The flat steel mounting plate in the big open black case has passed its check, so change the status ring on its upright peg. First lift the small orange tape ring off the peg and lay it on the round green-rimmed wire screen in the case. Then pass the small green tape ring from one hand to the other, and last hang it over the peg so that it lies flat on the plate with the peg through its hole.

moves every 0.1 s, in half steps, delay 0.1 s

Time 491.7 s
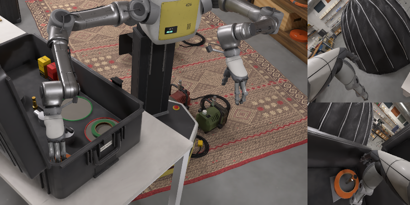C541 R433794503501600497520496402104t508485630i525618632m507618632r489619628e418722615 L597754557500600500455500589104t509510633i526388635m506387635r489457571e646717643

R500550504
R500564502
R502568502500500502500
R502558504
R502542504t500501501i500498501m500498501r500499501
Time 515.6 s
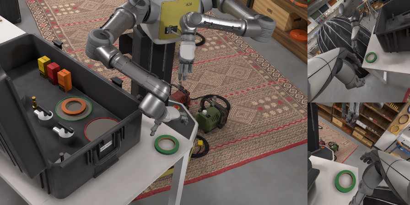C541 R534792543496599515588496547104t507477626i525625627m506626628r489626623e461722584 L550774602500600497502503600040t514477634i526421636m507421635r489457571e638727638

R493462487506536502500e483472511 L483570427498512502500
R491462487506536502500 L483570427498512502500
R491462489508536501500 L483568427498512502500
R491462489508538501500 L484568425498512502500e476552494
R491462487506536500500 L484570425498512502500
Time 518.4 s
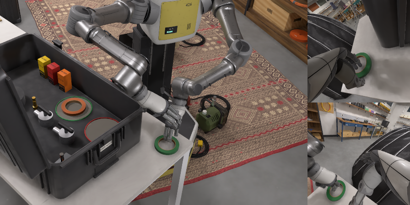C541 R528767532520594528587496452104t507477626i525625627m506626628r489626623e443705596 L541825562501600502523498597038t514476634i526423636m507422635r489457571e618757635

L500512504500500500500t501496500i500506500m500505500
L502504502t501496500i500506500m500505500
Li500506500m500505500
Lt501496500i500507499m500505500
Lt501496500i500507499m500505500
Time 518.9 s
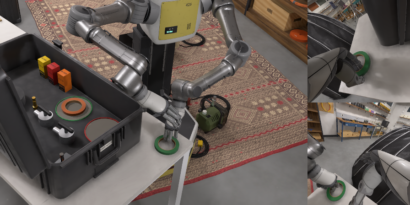C541 R528767532520594528587496452104t507477626i525625627m506626628r489626623e443705596 L541827562501600502523498597022t515469634i526432636m506431635r489457571e617759635

Li500506500m500505500
Lt501496500i499500500m500505500
Lt501496500m500505500
Lt500498499i499503499m500501499
Lt500492498i500507499m500504498r500500498
Lt501486495i499510497m500507496r500500497
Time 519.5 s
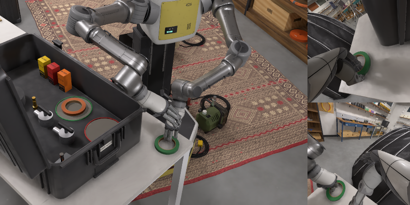C541 R528767532520594528587496452104t507477626i525625627m506626628r489626623e443705596 L541828562501600502523498597014t516466634i525436635m507436635r489457571e617759635

Lt501485496r500500497
L500502504t501484495m499507497r500500497
Lt501485495r500500497
L500500504498500502500t501485495r500500497
Lt501485495m500507497r500499497
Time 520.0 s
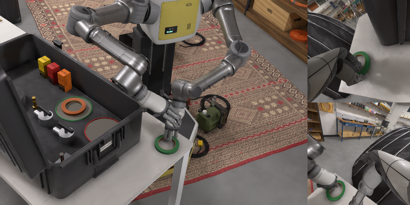C541 R528767532520594528587496452104t507477626i525625627m506626628r489626623e443705596 L541828562500600501523499597012t516464634i525437635m506437635r489456566e618759635

L502496502498500500500t500490497i499506498m500504498r500499497
L502482502496500500500t500490497r500499497e504496500
L502464502t500490497r500499497
L502438502498504502500t500490497
L502418502498506502500t500489497m500505498r500499498
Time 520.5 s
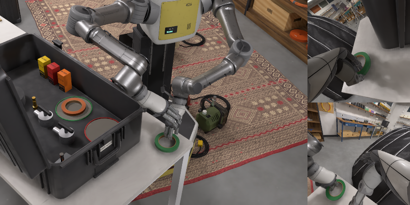C541 R528767532520594528587496452104t507477626i525625627m506626628r489626623e443705596 L541820562499600499524501597012t516465634i525437635m507436635r489455561e620756635

L502404500496510500500t501487496i499507498m500506498r500499499
L504396500496514500500t501486495i499508497m500507497e518450495
L506392498498516502500t501485495i499509497r500499500
L506394498498518502500t501486496
L504398498498518502500t501486495i498509497
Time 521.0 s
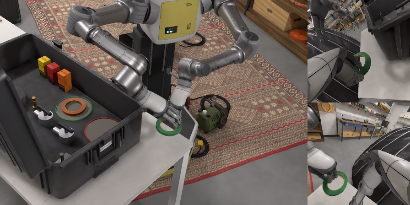C541 R528767532520594528587496452104t507477626i525625627m506626628r489626623e443705596 L542794561499600496535504594011t516464633i526437635m507436635r489453560e625744634

L504406498498516502500t501486495
L504436498498514502500t501486495
L506466498498512502500t501486496
L504486500t501486496
L502498502500502502500t501486496
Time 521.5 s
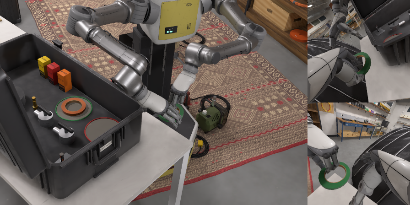C541 R528767532520594528587496452104t507477626i525625627m506626628r489626623e443705596 L543776560497600494547507588011t516464633i526437635m507436635r489453560e628734634

Lt501486496
Lt501486496
Lt501486496
Lt501486496
Lt501486496
Lt501486496
R504502506 Lt501486496
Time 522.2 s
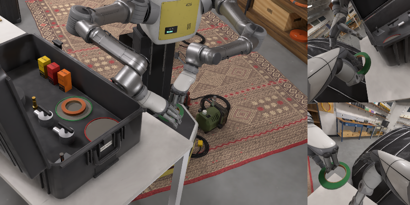C541 R528767532520594528587496452104t507477626i525625627m506626628r489626623e443705596 L543776560496600495547507588011t516464634i526437635m507436635r489453560e629735634

R512516525500502502500 Lt501486496
R521532544 Lt501486496
R528536556 Lt501486496
R529534562e496496504 Lt501486496
R526528554e500490504 Lt501486496
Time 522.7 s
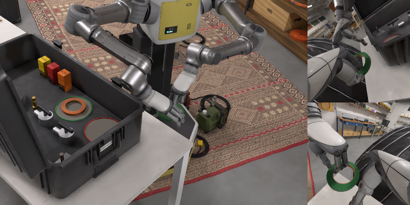C541 R533775543520594528587497451104t507477626i525625627m506626628r489626623e440705598 L543776560496600495547507588011t516464634i526437635m507436635r489453560e629735634

R523518544t500501500i500498501m500498501r500498501 Lt501486496
R518510533t501505502i500495504m500494504r500495504 Lt501486496
R512506525t501508504i500492506m500491506r500491506 Lt501486495
R507502515t501510505i500490506m500489506r500490506 Lt501486495
Rt501508504i500489505m500489504r500489504 Lt501486496
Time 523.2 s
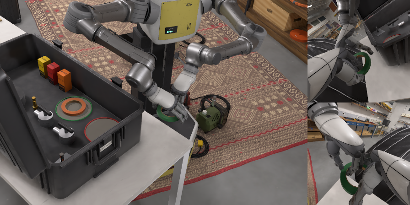C541 R537777550520594528587497451104t508484630i525618632m506617634r489618629e440703599 L543776560496600495547507588011t516464634i526437635m507436635r489453560e629735634

Rt500503502i500489503m500489502r500489502 Lt501486496
Rt499491496i500490501m500496500r500491501 Lt501486496
Rt498487494i500502499m501500500r500496500 Lt501486496
Rt499495497i500502500m501500500 Lt501486496
Rt499504501i500499501m500498500r500501500 Lt501486495
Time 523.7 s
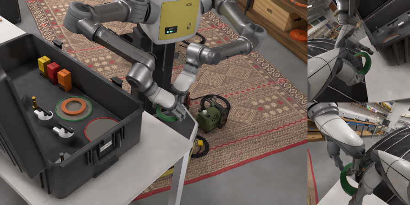C541 R537777550520594528587497451104t507477627i525611634m507609635r489606631e440703599 L543776560496600495547507588011t516464634i526437635m507436635r489453560e628735634

Rt499514504i499491503m500493500r500499500 Lt501486495
Rt499511504r500498500 Lt501486495
Rt500513502i500488501m500490500r500495500 Lt501486496
Rt499511502i500489501r500493500 Lt502486496
Rt499512502m500491500 Lt502485496
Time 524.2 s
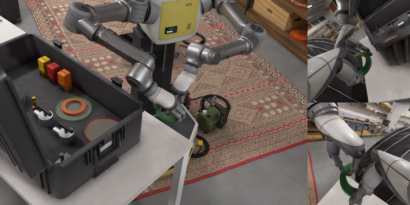C541 R537777550520594528587497451104t508487631i525607635m506606635r489602631e440703599 L543776560496600495547507588011t516465634i525438635m507436635r489453560e629735634

Rt499510501 Lt501489497i499506498m499506498
Rt499510501 Lt500496499i500502499m500502499
R500500504498502500500t499510501 L502496502t500501500i500499500m500499500
Rt499509501 L502478504
R500500504500502500500t499509501 L505460512t500501500i500499500m500499500
Rt499509501 L519454540i500499500e527478508
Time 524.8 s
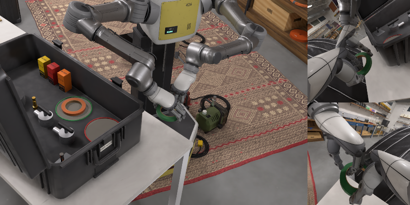C541 R537777550520594527586496450103t509487631i525607635m506606635r489601631e440703599 L543773560496600494547507588014t516466634i526436635m508435635r489453560e629732634

R500498502t499509501 L535458567t499504500i500494500m500495500r500502504e553480520
R487492489500506500500t499509501 L546470586t499508500i500491500m499491500r500501505e564486527
R468486474500514500500t498509501 L549480592t500502500i500498500m499498500r500501506
R448474468498524500500t498509501 L544490585t500502500i500497500m499498500r500501506
R438464469498532502500t498509501 L537494571t499504500i500496500m500496500r500501505
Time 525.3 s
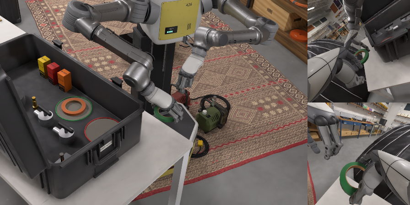C541 R532775546522594526582496443103t509487631i525607635m506606635r489601631e436702603 L554764579496600493547508588025t515471634i526430635m507429636r489455566e647728643

R438462475498536502500t498509501i499489501 L521498544t499508500i500491500m500491500r500501504
R441464480498538502500t498509501 Lt498511500i500489500m500490500r500501502
R441468482500538502500t498509501i499490502 Lt498511500i500489500m500489500
R443474482500536500500t498509501 Lt498511500i500489500m500489500
R443482482498536500500t498509501 L502502504t498511500i500489500m500489500
